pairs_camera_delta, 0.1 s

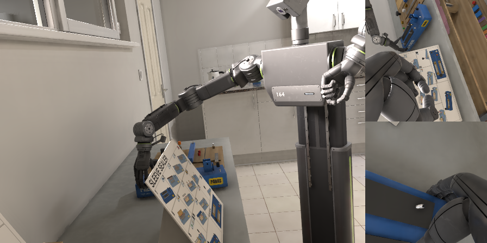R -133 232 1411, 22 85 48, -26 52 -81, 81, tips 13 -11 103, 17 88 104, 3 92 104, -11 95 100, -24 85 87. L 396 -44 890, -30 92 -24, 42 -10 -90, 0, tips 15 -31 90, 16 -48 92, 5 -37 63, -9 -34 56, -18 -33 50. Base. Camera 535, -13 -98 -18

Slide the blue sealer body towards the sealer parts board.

R: position x=+0 y=-1 z=+15 rotation rx=+1.0 ry=+2.4 rz=+0.1 grip=-8 thumb thumb_x=+0 thumb_y=+0 thumb_z=+0 index index_x=+0 index_y=-1 index_z=+0 middle middle_x=+0 middle_y=-11 middle_z=+2 ring ring_x=+0 ring_y=-19 ring_z=+5 little little_x=+0 little_y=+1 little_z=-1 | L: position x=+0 y=-1 z=+1 rotation rx=-0.1 ry=+0.0 rz=+0.0 grip=+1 thumb thumb_x=+0 thumb_y=+0 thumb_z=+0 index index_x=-1 index_y=+0 index_z=+0 middle middle_x=+0 middle_y=+0 middle_z=+0 ring ring_x=+0 ring_y=+1 ring_z=+0 little little_x=+0 little_y=+0 little_z=+1 | base forward=+0 left=+0 turn_left=+0.0
